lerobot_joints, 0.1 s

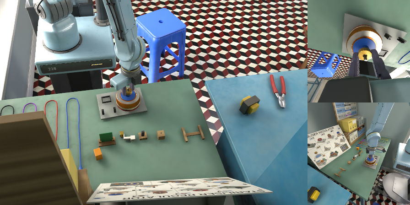R joints -38 35 1 128 -8 20 6, 367 250 82, 0 0 -100, 52 -86 0, 27. Torso joints 530. Base. Camera 1067 154 875, -61 16 -78, 20 98 5
{"j1.pos": -38.0, "j2.pos": 34.9, "j3.pos": 1.5, "j4.pos": 127.9, "j5.pos": -8.4, "j6.pos": 19.8, "j7.pos": 6.4, "grip.pos": 38, "t1.pos": 529.9, "forward.pos": 0.0, "left.pos": 0.0, "turn_left.pos": 0.0}

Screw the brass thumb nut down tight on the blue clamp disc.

{"j1.pos": -42.2, "j2.pos": 35.4, "j3.pos": -4.4, "j4.pos": 126.7, "j5.pos": 3.0, "j6.pos": 20.4, "j7.pos": 23.0, "grip.pos": 0, "t1.pos": 530.0, "forward.pos": -0.2, "left.pos": 0.0, "turn_left.pos": 0.0}
